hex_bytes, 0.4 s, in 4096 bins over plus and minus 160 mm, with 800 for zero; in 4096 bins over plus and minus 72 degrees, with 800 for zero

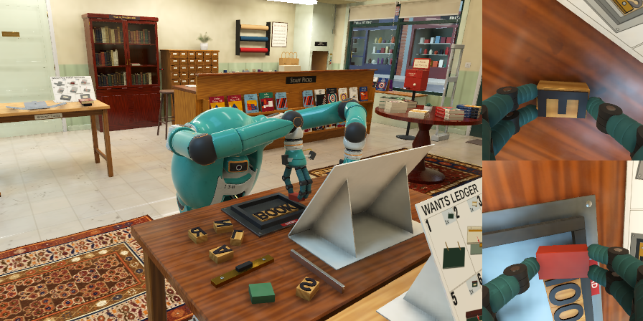R 192 455 1089, 10 98 -16, 48 -19 -86, 45, tips 0 -31 145, 12 32 147, -12 32 147. L 391 501 1172, 0 100 -1, -47 -1 -88, 46, tips 0 31 145, 12 -31 146, -12 -31 146. Base. Camera 529, 1 30 95, 100 -2 0

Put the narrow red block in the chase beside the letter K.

8487C38497FA80378AC15800800800800800800800800800808804803800800800C23800800800800810800800810800800800800
